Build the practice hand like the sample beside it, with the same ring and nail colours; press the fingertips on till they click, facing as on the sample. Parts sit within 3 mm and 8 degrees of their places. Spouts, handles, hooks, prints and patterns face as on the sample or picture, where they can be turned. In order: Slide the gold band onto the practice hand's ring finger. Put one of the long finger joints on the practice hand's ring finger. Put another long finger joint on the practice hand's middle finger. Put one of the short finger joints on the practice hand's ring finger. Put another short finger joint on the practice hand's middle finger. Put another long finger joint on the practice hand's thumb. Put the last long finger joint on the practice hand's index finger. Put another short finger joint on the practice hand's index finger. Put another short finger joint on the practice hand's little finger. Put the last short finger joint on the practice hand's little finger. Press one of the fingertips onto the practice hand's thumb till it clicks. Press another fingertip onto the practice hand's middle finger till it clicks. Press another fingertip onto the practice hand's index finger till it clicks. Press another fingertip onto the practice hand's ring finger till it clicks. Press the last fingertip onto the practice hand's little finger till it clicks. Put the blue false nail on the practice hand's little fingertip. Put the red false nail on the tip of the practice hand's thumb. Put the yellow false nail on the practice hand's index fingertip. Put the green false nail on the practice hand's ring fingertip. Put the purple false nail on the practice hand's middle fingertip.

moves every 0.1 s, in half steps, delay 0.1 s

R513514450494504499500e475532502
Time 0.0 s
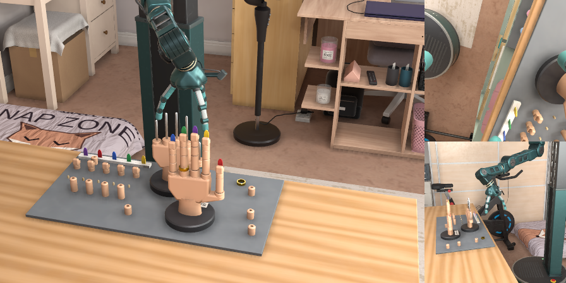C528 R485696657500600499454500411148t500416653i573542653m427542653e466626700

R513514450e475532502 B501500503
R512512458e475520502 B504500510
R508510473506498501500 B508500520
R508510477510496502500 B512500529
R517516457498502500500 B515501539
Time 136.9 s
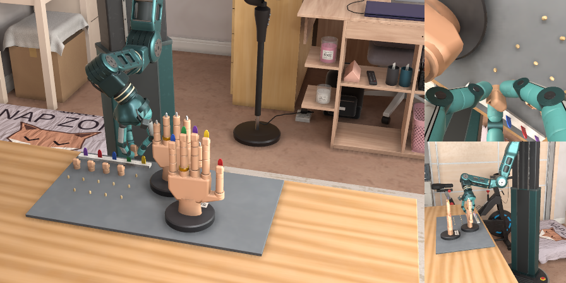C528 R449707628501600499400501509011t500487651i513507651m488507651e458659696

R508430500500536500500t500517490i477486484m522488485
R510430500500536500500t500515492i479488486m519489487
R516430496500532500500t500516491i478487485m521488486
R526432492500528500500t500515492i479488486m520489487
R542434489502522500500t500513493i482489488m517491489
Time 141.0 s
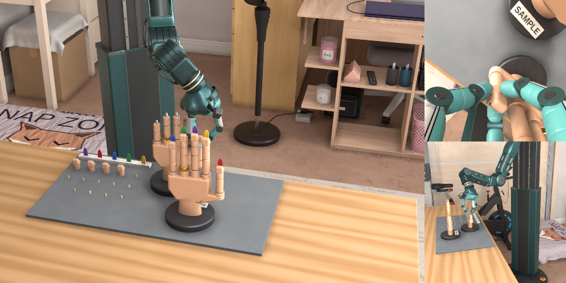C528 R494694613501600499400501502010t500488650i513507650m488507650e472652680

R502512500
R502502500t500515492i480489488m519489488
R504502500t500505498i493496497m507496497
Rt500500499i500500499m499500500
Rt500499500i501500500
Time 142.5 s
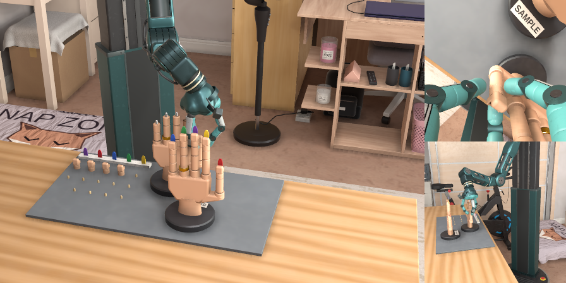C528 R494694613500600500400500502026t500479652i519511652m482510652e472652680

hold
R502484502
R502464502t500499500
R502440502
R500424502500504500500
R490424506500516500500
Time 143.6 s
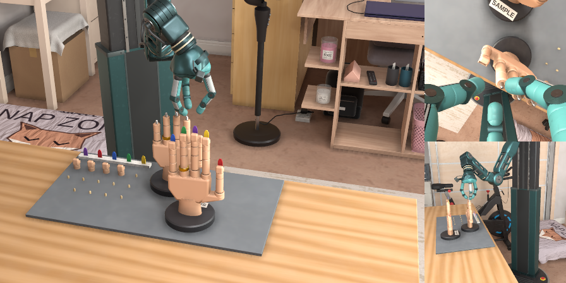C528 R487670616500600500403500526027t500477652i519511652m481511652e471651677

R454488517502532502500
R448496519502530502500
R432510523500528502500
R418526529500524502500
R418550529500508502500
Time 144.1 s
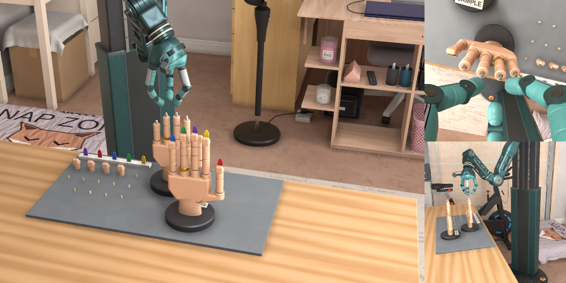C528 R471667620500600500415500553027t500477652i519511652m481511652e465654682

R426572527500494502500
R436586523500500500500
R442590521500514500500
R448588519500522502500
R454580517500524502500
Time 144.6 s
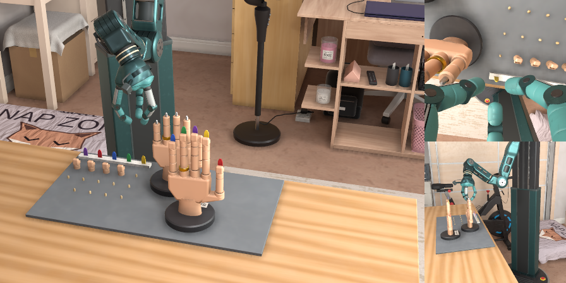C528 R451686627501600500419501559027t500477652i519511652m481511652e459659697

R462572516500522502500
R470570512500516502500
R480578508500508502500
R488580506
R496558504
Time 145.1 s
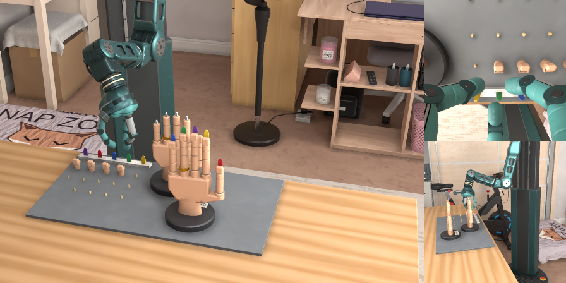C528 R440706631500600500430500571027t500477652i519511652m481511652e459662706

R504530502
R506512500
hold
hold
hold
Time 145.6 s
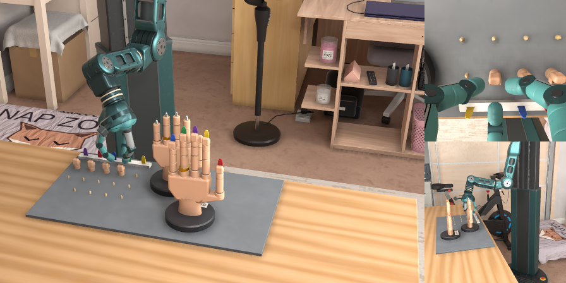C528 R439714631500600500430500571027t500477652i519511652m481511652e459662707

R506518500500498500500
R506534500500496500500
R504542500
R504544500
R504536502
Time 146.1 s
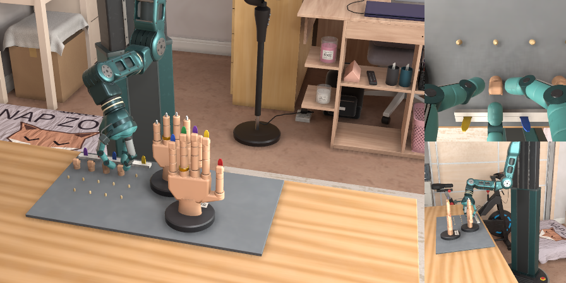C528 R439721631500600500429500570027t500477652i519511652m481511652e459662707

R504524502
R504512502
hold
hold
Rt500504500i497498500m504498500
hold
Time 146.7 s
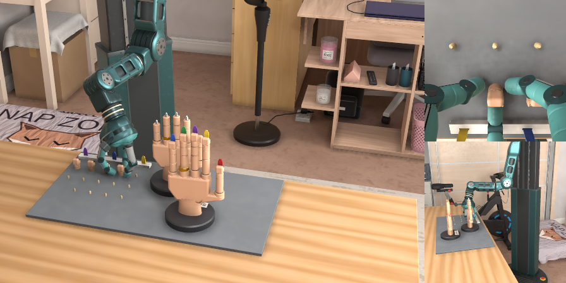C528 R439725631500600500429500570027t500478652i519511652m481511652e459662707

Rt500504500m504498500
Rt500504500i497498500m504498500
Rt500504500i497498500
Rt500501500i499500500m501499500
Rt500508496i489494494m511494494
Rt500517491i479488487m522488486
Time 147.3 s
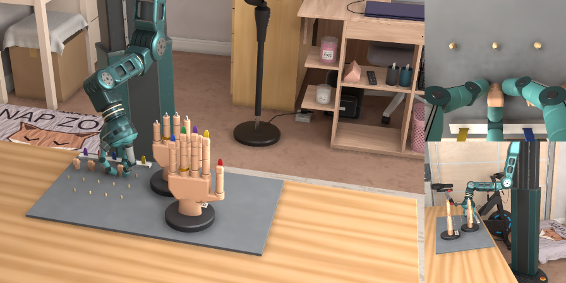C528 R439725631500600500429500570018t500483653i516509653m486508653e459662707

Rt500522487i473484480m528484479
Ri475486482m525485481
hold
Rt500518490
hold
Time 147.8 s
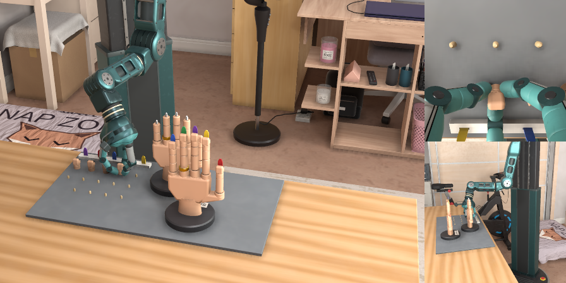C528 R439726631500600500429500570011t500487650i513507651m489506651e459662707

hold
R504492498
R504480498
R504462498
R508446502t500512493i482490488m518490488
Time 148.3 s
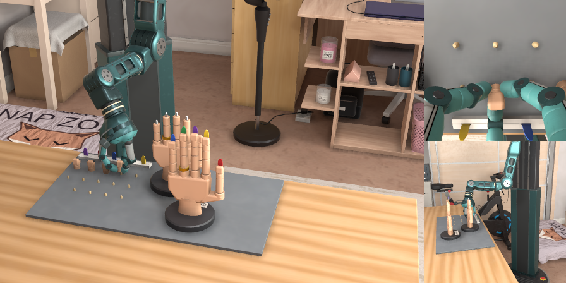C528 R439722631500600500429500570011t500487650i513507651m489506651e459662707

R514432500t500511494i483490490m517491489
R518424498t500512493i482490488m518490488
R524422494t500515492i479488486m521488486
R530424492t500517490i476487483m524487483
R540424489t500518490i475486483m525486482
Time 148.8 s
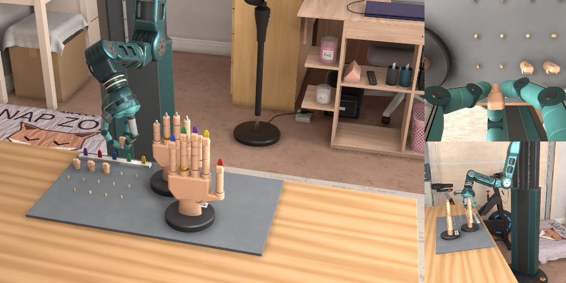C528 R443702630500600500429500570011t500486650i513507651m489506651e459662706

R548422485m525486482
R556422483m525487482
R560422481
R566424479500500502500t500512494i481490488m518490488
R570428479t500511494i483490489m517491489
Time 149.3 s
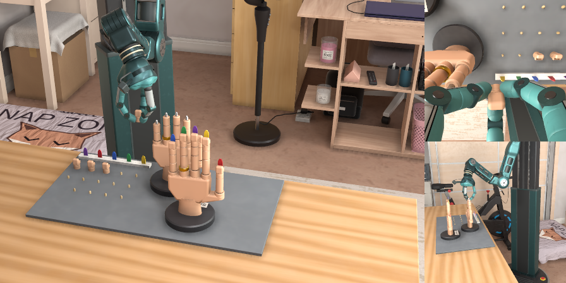C528 R456680625500600499429500570011t500487650i513507651m489506651e460660697

R578442475m517491489
R584458473502502500500m517491489
R580480475
R566500479
R542508489
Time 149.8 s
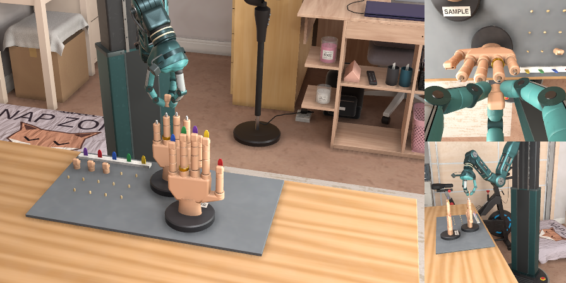C528 R475668619499600500430499571011t500486650i513508651m489506651e467655684

R522506494
hold
hold
Rm518491489
Ri482490489m518491489
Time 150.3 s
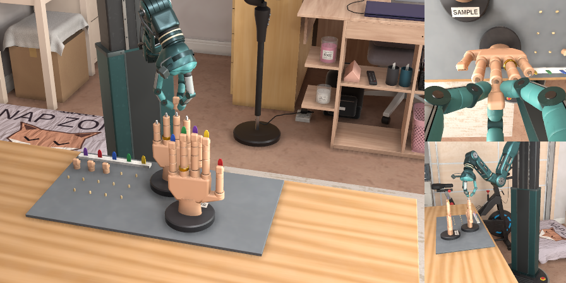C528 R479669617499600500430499571011t500486650i513508651m489506651e469654683

Ri482490489m518491489
Ri482490489m518491489
Ri482490489m518492489
R506504502i482490489m518492489
Rt500511495i482490489m518492489
Ri482490489m518492489
Ri482490489m518492489
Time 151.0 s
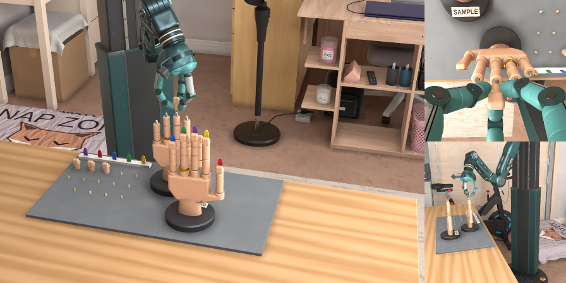C528 R479669617499600500430500571011t500486650i513508651m489506651e469654684

Ri482490489m518492489
R504508500t500512494i482490489m518492489
R504516500500504500500i482490489m518492489
R502522500i482490489m518492489
R504522502i482490489m518492489
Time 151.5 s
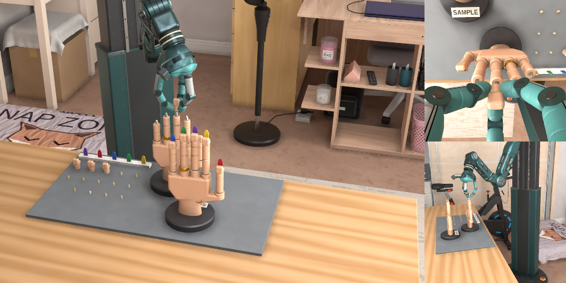C528 R479670617500600500430500572012t500486651i513508651m489506651e469655684

R504520502i482490489m518492489
R506522500i481489488m519491488
R504528500t500514492i478488486m522490486
R504532500t500516491i476487483m524488484
R504532500t500517491i475486482m525488483
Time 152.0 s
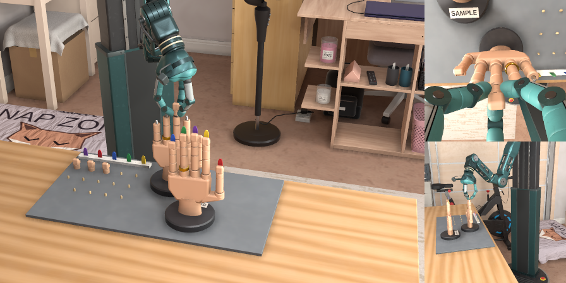C528 R479674617500600499431501572011t500487650i513508650m489506650e469656687

Rt500518490i475486483
R504522500
hold
hold
R504512500
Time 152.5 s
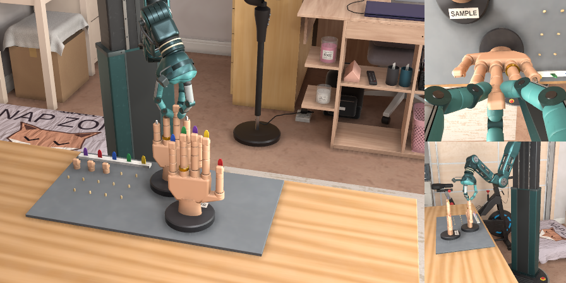C528 R479675617500600498431501572010t500487650i513508650m490506650e469656687

R504502500t500513493i481489488m518489488
Rt500505498i493496497m507496497
R504504500t500499500i500500499m499500500
Ri501500500
Rt500498499i501501499m499500499
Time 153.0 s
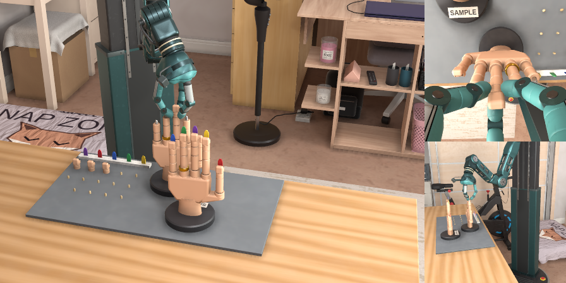C528 R479674617500600500431500572014t500485651i514508651m488507651e469656687

Ri501501500m499501500
Rt500499500
Rt500499500i501501500m499501500
R504502500
Ri499500500
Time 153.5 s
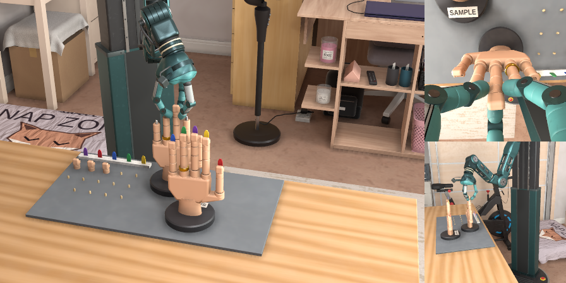C528 R479675617500600500431500572017t500483650i516509650m487508650e469656687

hold
hold
R506486500t500498501i501501501m497502501
R504466500t500497502i502501502m496502502
R502446502t500497501i502501501
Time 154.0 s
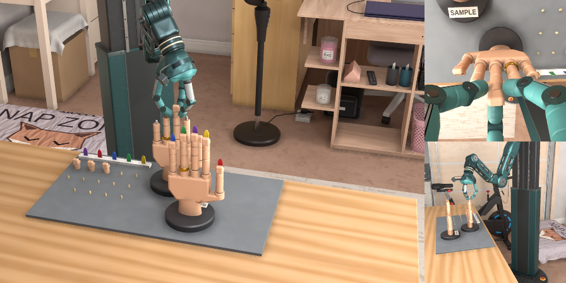C528 R479672617500600500431500572020t500481651i517510651m485509651e469656686

R494440506m498501501
R468460512500492500500t500499500
R440494521500482502500i501501500m498501500
R422530527502480502500t500499501
R416556529502482500500
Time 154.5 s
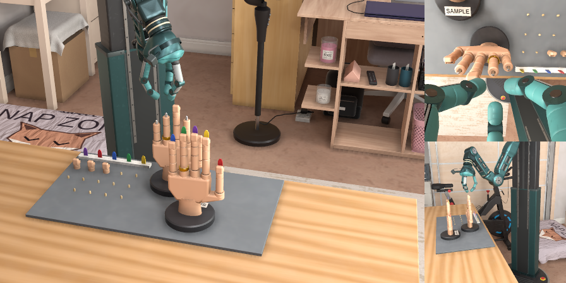C528 R469663620499600499425500566025t500479652i518511652m482510652e466653681

R422574529500480500500
R430582527500478500500
R436586523500478502500
R436588523500480502500
R436588523502482502500
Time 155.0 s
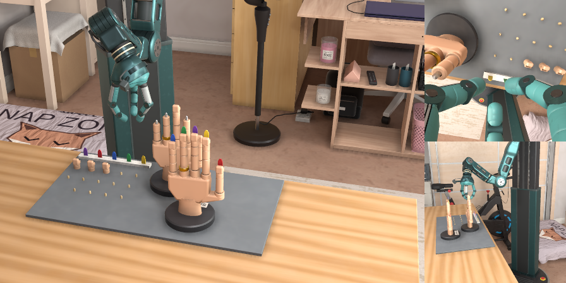C528 R448684627500600499414500551027t500478652i519511652m481511652e457658693

R436586521500482500500
R442578519500484500500
R452570517500484502500
R466566514500488502500
R476564510500494502500
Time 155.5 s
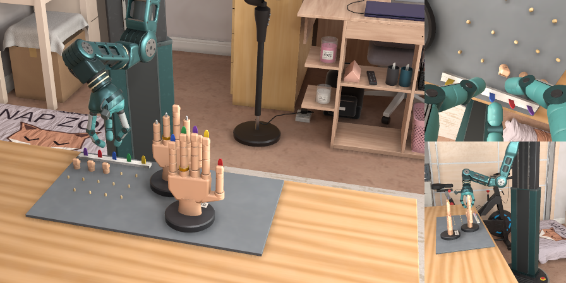C528 R431705633501600500407501537027t500478652i519511652m481511652e453659699

R488552506
R498534504
R504518502
hold
hold
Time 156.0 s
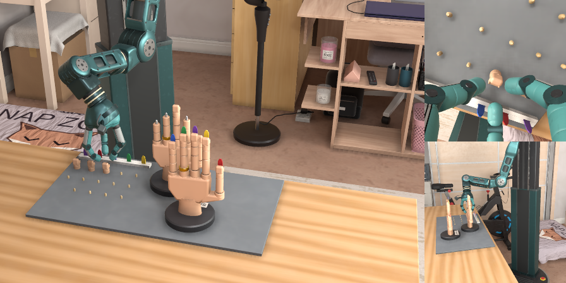C528 R428715634500600500407500536027t500478652i519511652m481511652e452659699

hold
hold
hold
R504500500
R502498500
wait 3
R506518504500496500500
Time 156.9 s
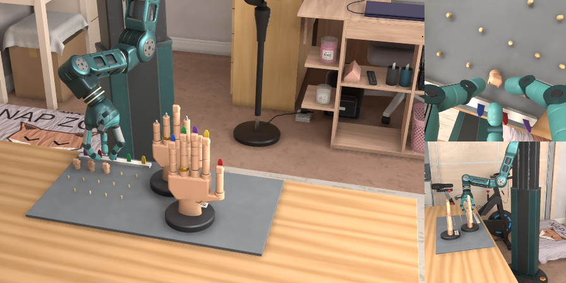C528 R428714633500600500407500536027t500478652i519511652m481511652e452659699

R506534504500494500500
R506544504
R504544502
R504536502
R504524502
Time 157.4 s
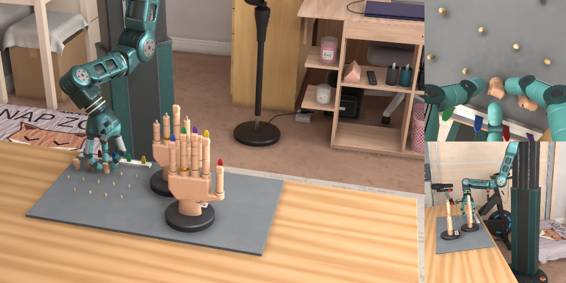C528 R428723634500600500406500533027t500478652i519511652m481511652e452659699

hold
hold
Rt500503500i499499500m502499500
R504502502t500505500i497498500m503498500
Rt500505500
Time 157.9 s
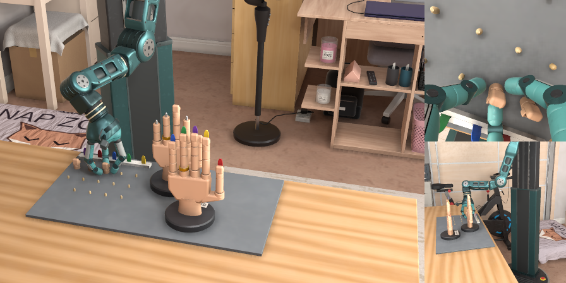C528 R428726634500600500406500533025t500480652i518511652m482511652e452659699

Rt500505500i497498500m504498500
Ri496498500m504498500
hold
Rt500504498i496498498m504498498
Rt500513493i486492491m514492491
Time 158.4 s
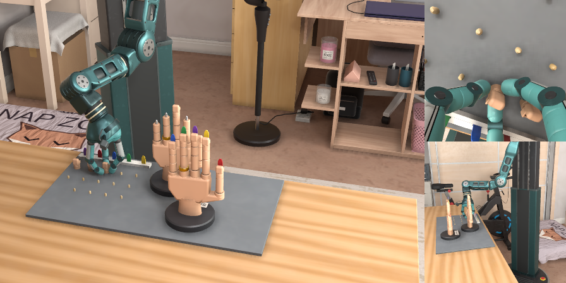C528 R428726634500600500406500533016t500485653i515508653m486508653e452659699

Rt500520488i477487484m523486483
Rt500521488i476486483m525485482
Rt500521488i476486483
hold
hold
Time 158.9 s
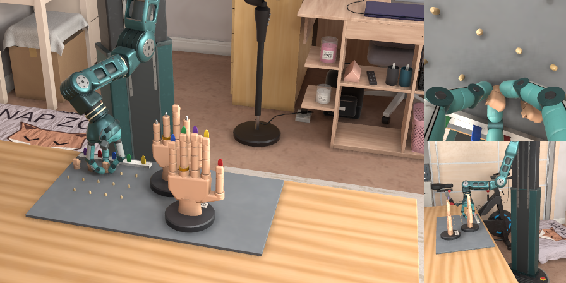C528 R429726634500600500406500533011t500487651i513507651m488507650e452659699

R504490502
R504480502
R506464500
R514448496
R528438486
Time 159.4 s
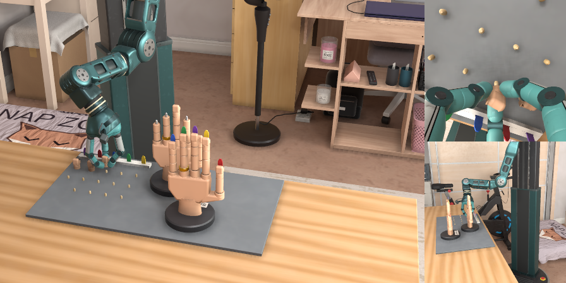C528 R429720634500600500406500533011t500488651i513507651m488507650e452659699

R542434477
R552426471
R560422469
R562420467
R560418465
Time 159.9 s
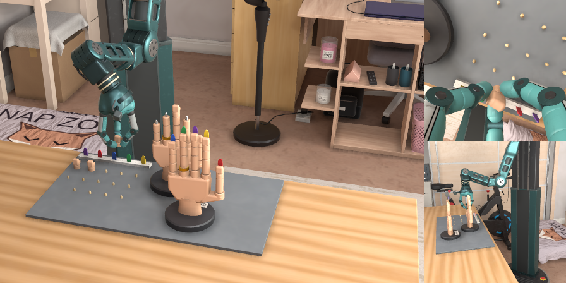C528 R441700627500600500406500533011t500488651i513507651m488507650e454659696

R560420467
R558422467500502500500
R554430471500510500500
R548440477500518500500
R548444479500520500500
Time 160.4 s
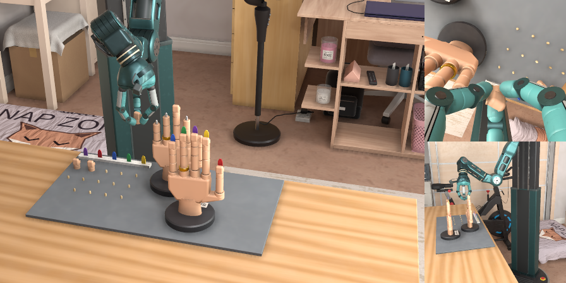C528 R455678618500600500407500538011t500488651i513507651m488507650e457654684

R550444481500516500500
R554446483500514500500
R562452487500514502500
R578462497
R590472507
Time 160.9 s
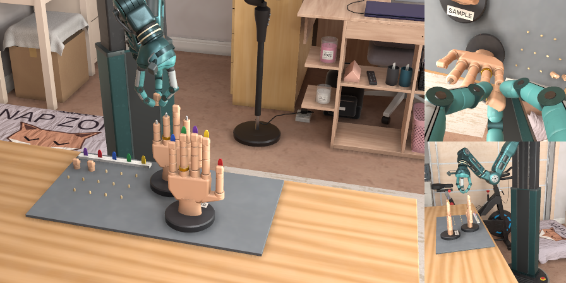C528 R469664613499600499414500551011t500488651i513507651m488507650e463650676

R580498513500490500500
R562522513500478500500
R538544509502474500500
R520550504502478498500
R508540502500486498500
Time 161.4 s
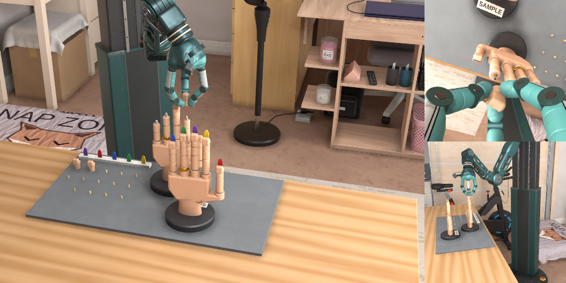C528 R485667616499600500408499538011t500488651i513507651m488507650e471650676

R504522500
R504510500
R504504502500500502500i476485483m523486484
hold
hold
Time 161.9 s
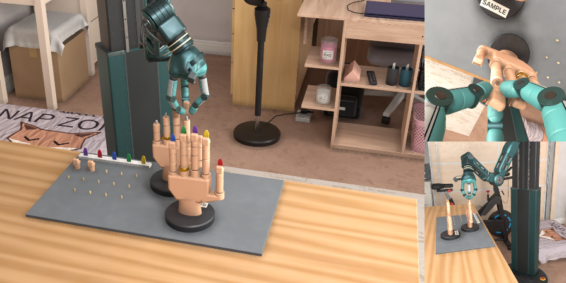C528 R485671616500600500406500534011t500488651i513507651m488507650e470652679

R506512500500488500500
R506520500500476500500
R506522500500482500500
R504520500
R504522500i476485483m523486484
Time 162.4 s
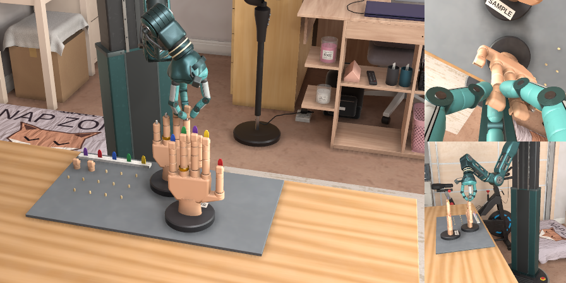C528 R486674615500600499403500523011t500488651i513507651m488507650e470652679

R504524502i476485483m523486484
R504530502502500502500
R504534502
R504532502m524486483
hold
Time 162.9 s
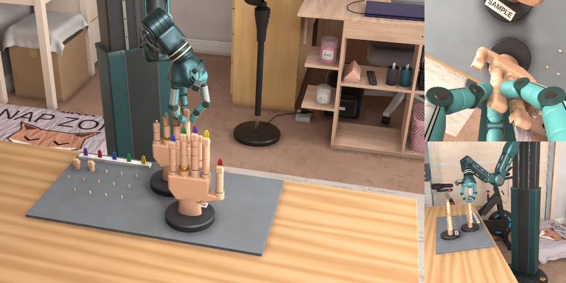C528 R486677615500600498403501523010t500488651i513507650m488507650e470652680

hold
R504514502
R504504502t500515492i480489488m519489489
R504504500t500505498i493496497m507496497
Rt500499500i500500499m500500499
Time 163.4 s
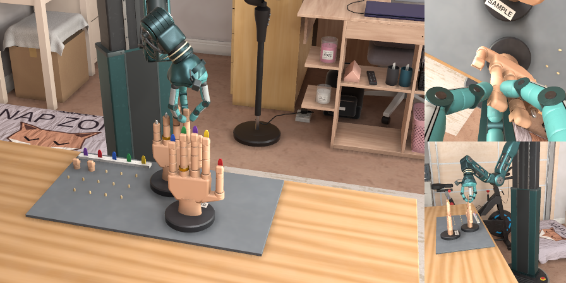C528 R486676615500600499403500523011t500488651i513508651m488507650e470652680

R504504502t500499500i501501500m500500499
Rt500499499m499500499
Rt500498500i501501500m499501500
Rt500497500i502501500m498501500
Rm498501500
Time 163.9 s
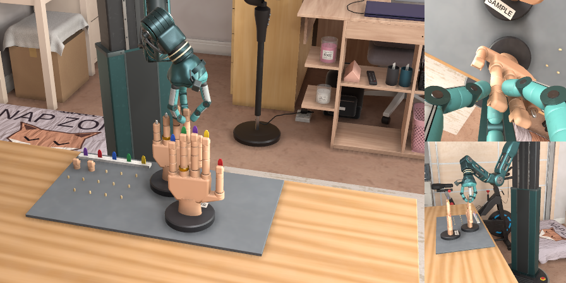C528 R486676615500600500403500523016t500485651i516509651m486508650e470652680

hold
Rt500497500m499501501
Rt500496501i501501501m498501502
Ri502501501m497502502
Rt500497501
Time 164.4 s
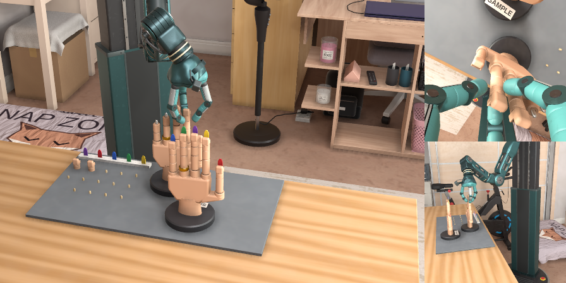C528 R486676615500600500403500523023t500480652i517510652m483510652e470652680

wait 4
R506504502
hold
hold
hold
R504486500500502500500
R504470500500506500500
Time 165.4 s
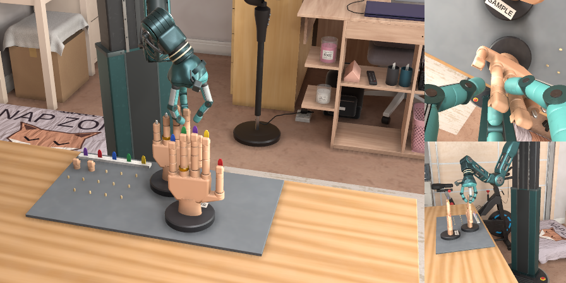C528 R486676616500600500403500524027t500478652i519511652m482511652e470652680

R504456502500516500500
R502450502500528502500
R490458506500534502500
R476470510502536502500
R468476512502536500500
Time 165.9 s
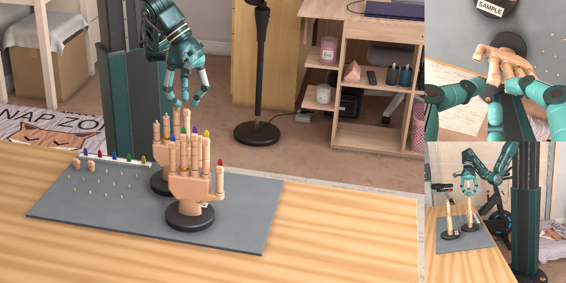C528 R484664616500600499410500544027t500478652i519511652m482511652e471651677

R462482513500536500500
R448498517500530502500
R434516523500520502500
R422538527500510502500
R418556527
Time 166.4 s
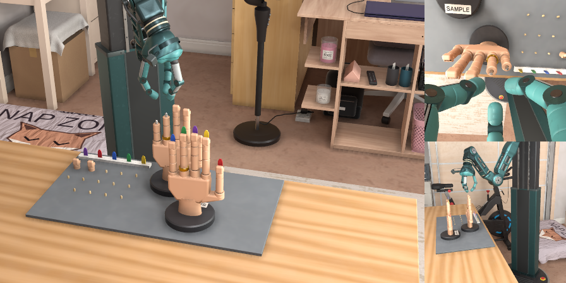C528 R468663621500600500425500566027t500478652i519511652m482511652e465653680

R416566527502496500500
R418570527
R420572527500508502500
R420570527500522502500
R420570527500530502500
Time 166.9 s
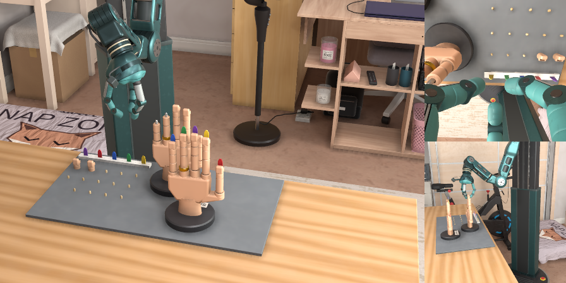C528 R445681628500600500428500569027t500478652i519511652m482511652e457658694

R420570527500532502500
R420570527500532502500
R418570527500532502500
R420568527500530502500
R426562523500528502500
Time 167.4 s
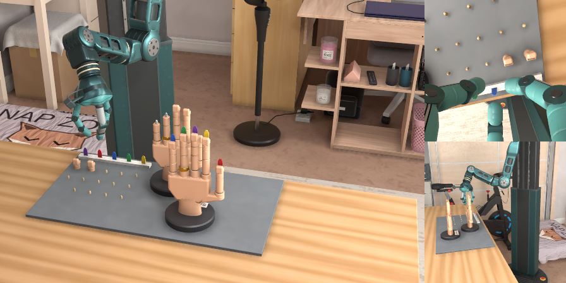C528 R421700635500600500451500587027t500478652i519511652m482511652e455661705

R446548519500522502500
R464534514500516502500
R478524508500510502500
R486522506500508502500
R494526504
